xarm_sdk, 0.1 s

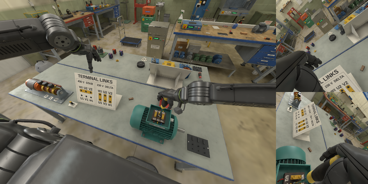R 423 -15 391, 1 1 -100, 59 81 2, 55, tips 13 6 105, 18 73 105, 4 73 105, -10 73 102, -23 74 91. L 443 370 527, 0 0 -100, -98 -21 0, 81, tips 13 10 103, 18 -89 104, 3 -90 105, -11 -90 102, -24 -88 86. Base. Camera 126 27 801, 61 21 -77, 33 -94 0
right.set_servo_cartesian([422.9, -14.9, 391.3, 178.9, 0.2, 144.0])
right.set_gripper_position(575)
right.move_thumb(12.9, 5.7, 104.8)
right.move_index(17.9, 72.7, 105.4)
right.move_middle(3.5, 73.0, 105.1)
right.move_ring(-10.2, 72.8, 102.0)
right.move_little(-23.2, 73.8, 91.5)
left.set_servo_cartesian([443.3, 370.1, 527.4, 179.9, 0.0, -77.9])
left.set_gripper_position(850)
left.move_thumb(12.6, 10.4, 103.3)
left.move_index(17.7, -89.0, 104.3)
left.move_middle(3.4, -89.5, 105.3)
left.move_ring(-10.5, -90.1, 102.1)
left.move_little(-23.7, -87.9, 85.7)
base.move(0.0, 0.0, 0.0)

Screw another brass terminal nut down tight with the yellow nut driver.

right.set_servo_cartesian([422.6, -14.6, 393.0, 178.9, 0.2, 144.0])
right.move_thumb(12.8, 5.8, 104.8)
right.move_index(17.7, 73.1, 105.3)
right.move_middle(3.5, 73.1, 105.1)
right.move_ring(-10.2, 72.5, 101.8)
right.move_little(-23.0, 73.5, 91.7)
base.move(-0.1, 0.0, 0.0)
